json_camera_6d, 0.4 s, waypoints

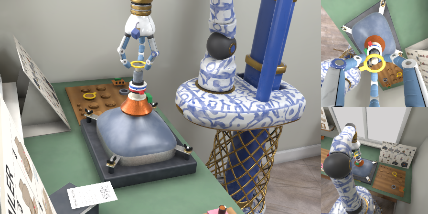R -66 -135 1125, -7 89 46, -81 -31 49, 49, tips 0 -32 147, 28 17 146, -29 16 146. Base. Camera 711, 8 -89 -46
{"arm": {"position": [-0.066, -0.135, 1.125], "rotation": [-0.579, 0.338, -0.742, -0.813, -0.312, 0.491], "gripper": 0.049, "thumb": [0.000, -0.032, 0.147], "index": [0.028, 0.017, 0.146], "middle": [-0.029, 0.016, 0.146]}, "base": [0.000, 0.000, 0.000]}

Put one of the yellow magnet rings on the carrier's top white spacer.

{"arm": {"position": [-0.068, -0.106, 1.140], "rotation": [-0.568, 0.342, -0.749, -0.820, -0.310, 0.481], "gripper": 0.034, "thumb": [0.000, -0.028, 0.145], "index": [0.023, 0.013, 0.144], "middle": [-0.023, 0.013, 0.145]}, "base": [0.000, 0.000, 0.001]}
